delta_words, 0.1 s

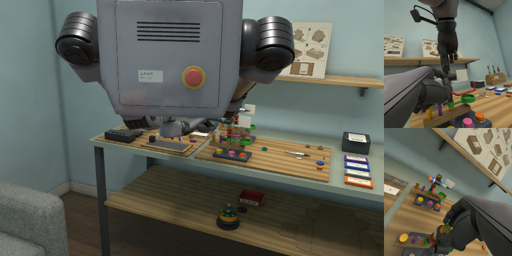R 180 390 1449, 3 100 1, 71 -3 70, 21, tips 15 28 124, 22 63 125, 5 64 125, -12 43 56, -28 40 51. L 116 466 1390, 80 59 8, -40 64 -66, 0, tips 32 -78 95, 26 -110 121, 5 -40 64, -11 -37 59, -27 -36 54. Base. Camera 1377, 1 30 95, 100 -2 0

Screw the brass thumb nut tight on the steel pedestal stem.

R right 1 ccw 25 open 7t500495500i500504500m500505500r500499502l500499501 L right 0 tipaway 0 open 1t500500500i500500500m500500501r500500500l500500500 B500500500
